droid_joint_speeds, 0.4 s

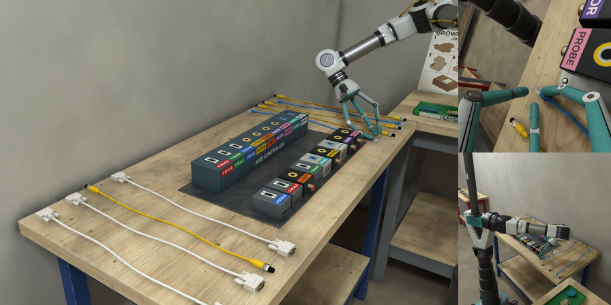R joints 90 81 -120 89 -59 94 -142, 268 -388 29, -57 43 -70, 56 -42 -72, 23, tips 0 -17 200, 16 10 200, -15 8 199. Torso joints 369. Base. Camera 534 947 532, 15 -90 -41, -99 -17 0

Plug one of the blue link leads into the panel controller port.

[0.04, -0.02, 0.05, -0.06, 0.01, 0.11, 0.00, 0.87, 0.000, 0.000, 0.000, -0.001, -0.004, -0.003, 0.000, 0.000, 0.000, 0.000, 0.000, 0.000, 0.000]
